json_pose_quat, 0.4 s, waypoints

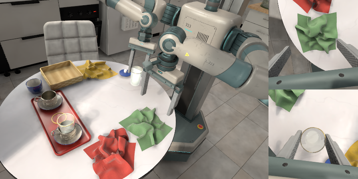R 469 -89 864, 26 11 -96, 41 -91 0, 63. L 599 149 917, 0 -1 -100, 0 -100 1, 128. Camera 1058 428 1409, -58 -50 -64, -72 69 11
{"right": {"position": [0.469, -0.089, 0.864], "rotation": [0.029, -0.968, -0.206, -0.143], "gripper": 0.063}, "left": {"position": [0.599, 0.149, 0.917], "rotation": [0.004, 1.000, 0.002, 0.000], "gripper": 0.128}}

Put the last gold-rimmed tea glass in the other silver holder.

{"right": {"position": [0.611, -0.166, 0.900], "rotation": [0.011, -0.985, -0.087, -0.146], "gripper": 0.062}, "left": {"rotation": [0.003, 1.000, 0.001, 0.000]}}
